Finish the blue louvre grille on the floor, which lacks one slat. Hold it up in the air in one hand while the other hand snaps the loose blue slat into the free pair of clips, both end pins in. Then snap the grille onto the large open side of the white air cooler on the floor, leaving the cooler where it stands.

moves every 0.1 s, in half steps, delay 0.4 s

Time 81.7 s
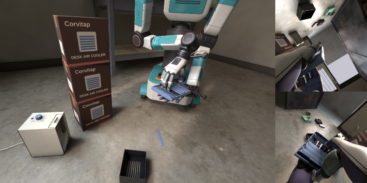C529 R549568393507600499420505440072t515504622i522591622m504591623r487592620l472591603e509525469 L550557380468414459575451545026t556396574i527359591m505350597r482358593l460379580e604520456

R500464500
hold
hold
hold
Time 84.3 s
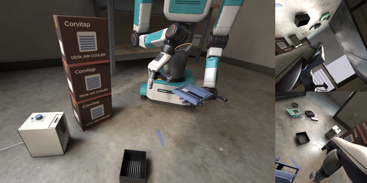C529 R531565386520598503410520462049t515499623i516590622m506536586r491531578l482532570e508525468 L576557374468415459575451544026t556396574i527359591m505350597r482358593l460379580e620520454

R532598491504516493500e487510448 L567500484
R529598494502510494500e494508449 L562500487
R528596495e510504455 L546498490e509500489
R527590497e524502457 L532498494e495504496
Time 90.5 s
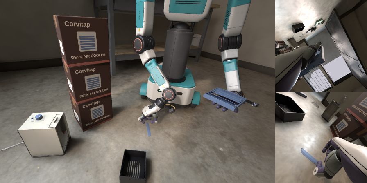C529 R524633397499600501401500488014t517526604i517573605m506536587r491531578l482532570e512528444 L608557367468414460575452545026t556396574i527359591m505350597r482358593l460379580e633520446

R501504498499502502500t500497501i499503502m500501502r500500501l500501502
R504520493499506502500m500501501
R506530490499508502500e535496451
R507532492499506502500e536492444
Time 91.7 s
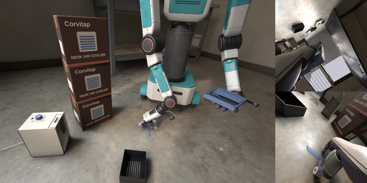C529 R525643395497600500400497494011t518526604i517569605m506536587r491531578l482532570e524526428 L608557367468414460575452545026t556396574i527359591m505350597r482358593l460379580e633520446

R500502500
Ri500501501
hold
hold
hold
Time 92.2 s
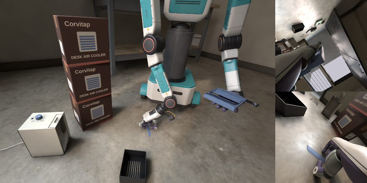C529 R525643395498600500400498494011t518526604i517569605m506536587r491531578l482532570e524526428 L608557367468414460575452545026t556396574i527359591m505350597r482358593l460379580e633520446

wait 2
Rt500504501i500497501
Ri500496501
Rt500504500
Rt500503500i501495500
hold
Rt500502500i501495499
R504502501500500497500t500502500i501495499
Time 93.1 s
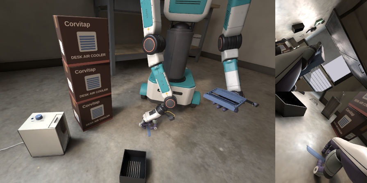C529 R525643395497600500400497494009t518528604i517568605m506536587r491531578l482532570e524526428 L608557367469414460575452545026t556396574i527359591m505350597r482358593l460379580e633520446

Rt500502500i500495499
R502500501t500502500i500496499
Rt500502500i500496499
R499502502t500502500i501496499
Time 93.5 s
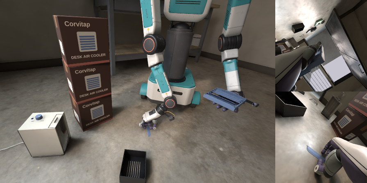C529 R525643395497600500400497494004t517531604i518565605m506536587r491531578l482532570e524526428 L608557367468414460575452545026t556396574i527359591m505350597r482358593l460379580e633520446

Rt500499500i500499500
Rt500502499i500497499m500499497r500499497l501499498
Rm500498496r500499496l501499496
Rt501504499i501496499m500498496r500499496l502499496
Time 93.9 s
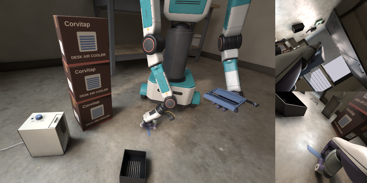C529 R525643395498600500400498494000t517534604i519560604m506536587r491531578l482532570e524526428 L608557367468414460575452545026t556396574i527359591m505350597r482358593l460379580e633520446

R499502502m500498496r500499496l502499496
Ri501495498m500498496r500499496l501499496
Rt500503498m500499496r500499496l501499496
Rm500499496r500499496l501500497
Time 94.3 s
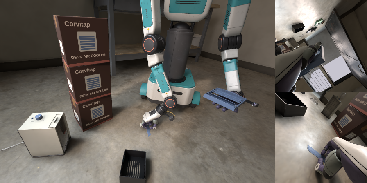C529 R525643395498600500400498494000t517535604i519560604m506535584r492530576l482531568e524526428 L608557367468414460575452545026t556396574i527359591m505350597r482358593l460379580e633520446

Rm500499496r500499496l501500498
Rm500499496r500499496l501500498
hold
Rm500500497r500500497l500501499
R497496500
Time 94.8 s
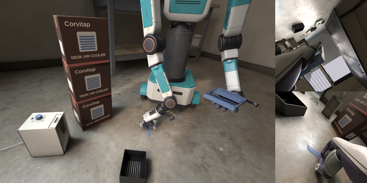C529 R525643395498600500400498494000t518535604i519560604m506533578r492529570l484530561e524526428 L608557367469414460575452545026t556396574i527359591m505350597r482358593l460379580e633520446

R497488500
R500482500
R502480501m500500499r500501498
R502468501e458506527
R498448499
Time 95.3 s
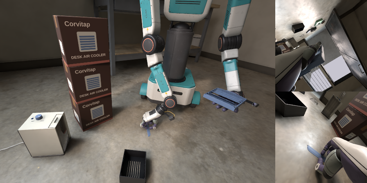C529 R525642395498600500400498494000t518535604i519560604m507533574r492528567l483531559e523526428 L608557367468414460575452545026t556396574i527359591m505350597r482358593l460379580e633520446

R498430499500498500500r499500497
R498416499500496500500
R495408496500492500500
R492406493500490500500e438492528
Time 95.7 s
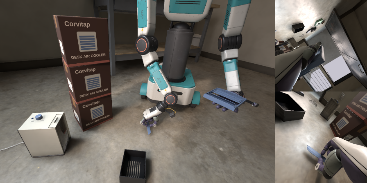C529 R525636395498600500400498494000t518535604i519560604m507533573r492529567l483531559e515528434 L608557367468414460575452545026t556396574i527359591m505350597r482358593l460379580e633520446

R491408492500488500500e442490518 L482498505
R489408491500486500500e447490515 L457498510
R489410491500486500500e453490512 L443500514
R489408491500488500500e457488507 L438500513
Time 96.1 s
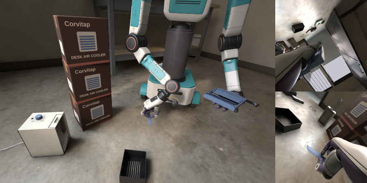C529 R524617394499600500401499490000t518535604i519560604m507533573r492529566l483531559e502528444 L608557367469414460575452545026t556396574i527359591m505350597r482358593l460379580e633520446

R491408492500488500500e459488501 L436500513
R491408492500488500500e463488497 L434498514
R491408489500486500500e466488494 L436500516501500498500
R491408489500486500500e476490497 L436498516
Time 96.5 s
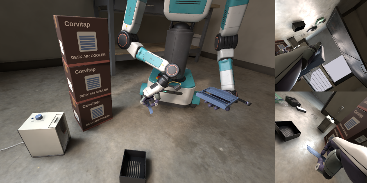C529 R522594392499600500402499479000t518535604i519560604m507533573r492529566l483531559e487525448 L597557370469414460575452545026t556396574i527359591m505350597r482358593l460379580e628520450

R494408489500486500500e509502532 L436498516
R498410490500486500500e545510561 L436498516
R519426490500482503500e561514546 L437500514
R549450487500476503500e560514513 L436500513
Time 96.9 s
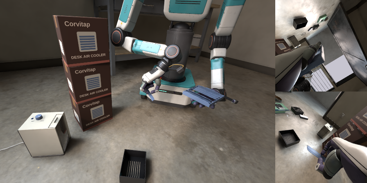C529 R520574390500600500405500469000t518535604i519560604m507533573r492529566l483531559e479522448 L582557373468414459575451545026t556396574i527359591m505350597r482358593l460379580e621520453

R573478484500474500500e570516508 L436500513e483500501
R581502486500476500500e584512520 L437498514e491502498
R575514491500480500500e580508524 L440500514e493502496
R559516493498484499500e552504514 L444498512e493502496
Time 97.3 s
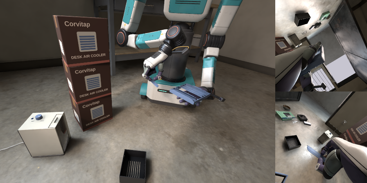C529 R525558388500600500410500456000t518535604i519560604m507533573r492529566l483531559e490525456 L568558376468414459575451545026t556396574i527359591m505350597r482358593l460379580e613520455

R538520496498490499500 L457498510e495502496
R515522498 L469500508e498502496
R503516500 L483500504e500502497
Le501500498
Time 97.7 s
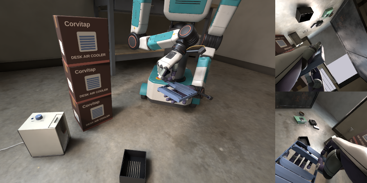C529 R540560385500600501418500442000t518535604i519560604m507533573r492529566l483531559e506527460 L555557379468414459575451545026t556396574i527359591m505350597r482358593l460379580e611521454

hold
hold
R498514499494498495500
R498528499489498491500
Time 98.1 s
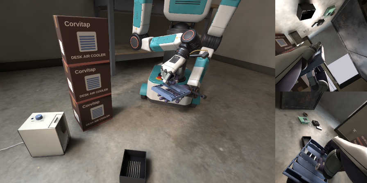C529 R542564385500600500419500441000t518535604i519560604m507533573r492529566l483531559e506527460 L550557380468414459575451545026t556396574i527359591m505350597r482358593l460379580e611521453

R499526502491500492500
R500518503
hold
R500502500t500502499i501496498r500500499 Lr500502502
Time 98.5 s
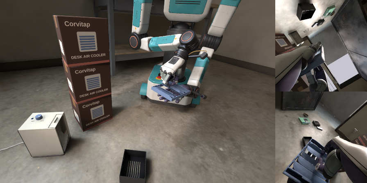C529 R542566385503600497420501440000t518535604i519560604m507533573r492529566l483531559e505527461 L550557380468414459575451544026t556396574i527359591m505350597r482358593l460379580e611521453

Rt500501499i500499499l501500500
Rt500499500i500501500r500500499l500500499 Lr500501501
Rr499500500l499500500
Rt500498500i500502501r499500500l500500501
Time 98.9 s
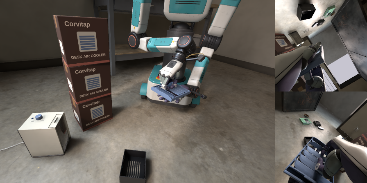C529 R542569385505600495420501441000t518535604i519560604m507533573r492529566l483531559e503526463 L550557380468414459575451544026t556396574i527359591m505350597r482358592l460379580e611521453

Rr500500501 Lr500501500
Rt500497500i499504501r501500500l501500500
Rt500496500i499505501
Rt500496500i499503500r500500499 Lr500499499
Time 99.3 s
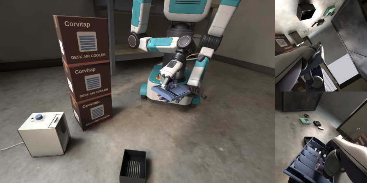C529 R542569385505600495420501441000t518534604i519560604m507533573r491529566l482531558e503526463 L550557380468414460575451545026t556396574i527359591m505350597r482358592l460379580e611521453

Ri500501500 Lr500498498
Lr500500501
Rt500501500m500501503r500500503l500500504
R502498501m500502508
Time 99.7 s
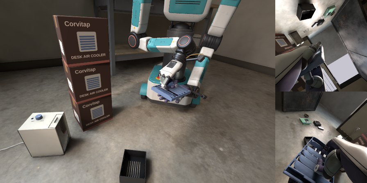C529 R542569385505600495420501441003t518531604i518565605m507533573r492529567l482531558e503526463 L550557380468414459575451544026t556396574i527359591m505350597r482359592l460379580e611521453

R501490498m500502508
R500482497502500501500m500500505r500501503l500500502
R495482493505500507500m500501505r500500504l500500502
R492488491508500509500m500501504r500500505l501500506
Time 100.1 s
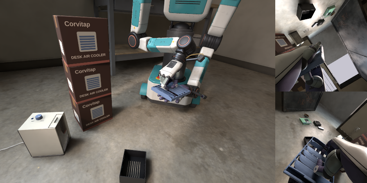C529 R542569385505600495420501441005t518530604i518565605m507533576r492529569l482531561e503526463 L550557380468414459575451544026t556396574i527359591m505350597r482358592l460379580e611521453

R494494495508500507500r499502506l500502507
Rm500501503l500502506
Rm500501503r499501502l500501503
Rt500502500i500498500r500500501l500500502
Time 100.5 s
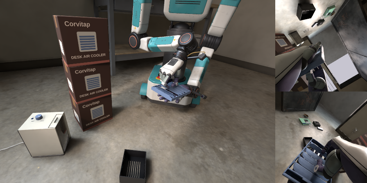C529 R541566384501600498420500441005t518530604i518565605m507535583r492529573l482531564e505527461 L550557380468414459575451544026t556396574i527359591m505350597r482358592l460379580e611521453

Rt499505500i500495499l500500502
hold
Ri501495499
Rt500502500i501495499
Ri501495499r500500499
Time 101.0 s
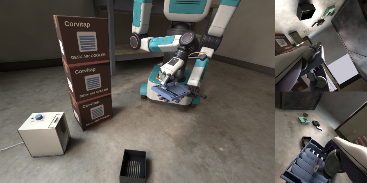C529 R541566384500600500420500441005t518530604i518565605m507536586r491531578l482532569e506527460 L550557380468414459575451544026t556396574i527359591m505350597r482358592l460379580e611521453

Rt500502500i500495499
Rt500503500i500496499
Rt500504500
Rt500504500
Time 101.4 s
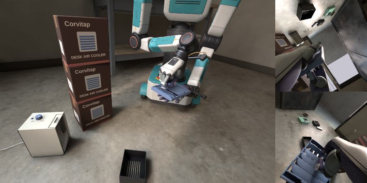C529 R541566384500600499420500441000t517535604i519559604m507536587r491531579l482532570e506527460 L550557380468414459575451544026t556396574i527359591m505350597r482358592l460379580e611521453

Rt500503500
Rt500503500
Rt500503500
hold
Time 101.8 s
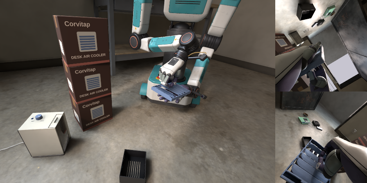C529 R541566384500600499420500441000t517539604i520553603m507536587r491531578l482532570e506527460 L550557380468414459575451544026t556396574i527359591m505350597r482358592l460379580e611521453

Rt500503499
Rt501500498i501497498m500500499r500500498l500500499
Rm500499496r500499496l501500497
R500500500m500498496r500499496l501499497
R500506500m500498496r500499496l501499496
R500514500500502500500m500499496r500499496
R500516500t500502499r500499496l501500498
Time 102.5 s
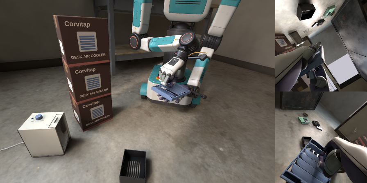C529 R541566384500600499420500440000t517542605i520554603m507536587r491531578l482532570e506527460 L550557380468414459575451544026t556396574i527359591m505350597r482358592l460379580e611521453

R500512500m500500497l501500499
R500506500r500500497l501500499
hold
hold
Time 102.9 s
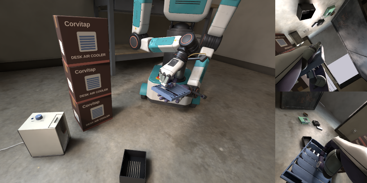C529 R541567384500600499419500441000t518540604i520552602m507534582r492530574l482531565e506527460 L550557380468414459575451544026t556396574i527359591m505350597r482358592l460379580e611521453

R500502500
R500506500
R500512500
R500514500t500502499i500497499 Lr500502503
R499514502t501503499i500497498m500499497r500500497l501500499
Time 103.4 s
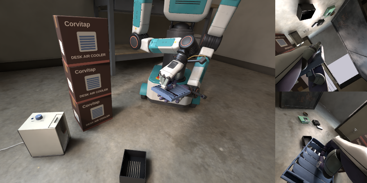C529 R541569384500600500419500441000t517541603i520552602m507534579r492530571l483531563e506527460 L550558380468414459575451545026t556396574i527359591m505350597r482358592l460379580e611521453

R499514502m500499496r500499496l501500498 Lr499504505
R499514502m500499496r500499496l501500497 Lr498504505
R499516502m500499497r500500496 Lt500501501m499502503
R499516502 Lr498506507
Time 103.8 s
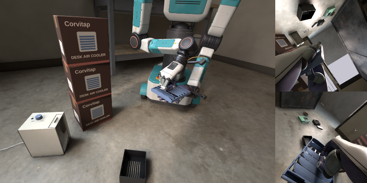C529 R541571383500600499419500441000t517541602i520552602m507534579r492530571l483531563e506527460 L550558380468415459575451545027t556396574i527359591m505350596r483356589l460379580e611521453

R499516502m500500498r500500497l501500499
R497516503 Lm498504505r497507509
R497518503 Lt499500500r497510512
R497518503r499501498 Lm498505506
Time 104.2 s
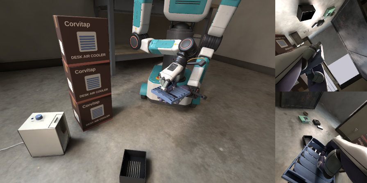C529 R541572383501600499419500441000t517542601i520552601m507533575r492529568l483531560e506527460 L550558380467415460574450545028t555396574i527359591m505348594r483354587l460379580e611522453

R497518503 Lt499499499r497511513
R497520503 Lm498505506r497512514
Lr497513514
R497520503t501502502 Lm498505506r497512513l500501501
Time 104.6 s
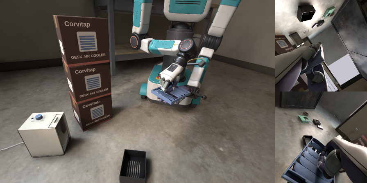C529 R542573383501600499419500441000t517541600i520552600m507533573r492529566l483531559e506527461 L551559380467415460574450545028t555397575i527359591m505348594r483354587l460378579e611522453

Lm499506506r497512514
Lm499506507r497512513l500500499
Lm499507507r497512514l500501501
Lm499506507r497514515
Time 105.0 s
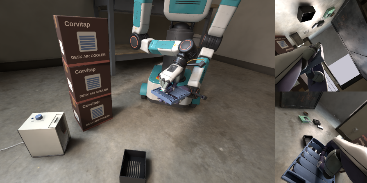C529 R542573383501600499419500441000t517542600i520552600m507533573r492529566l483531558e506527461 L551559380466415460574450545027t554396574i527359591m504348595r483355588l460379580e611522453

Lt501500500r497516517
Lm499506507
Lt502501500
Lt502501500m499507508r498516517
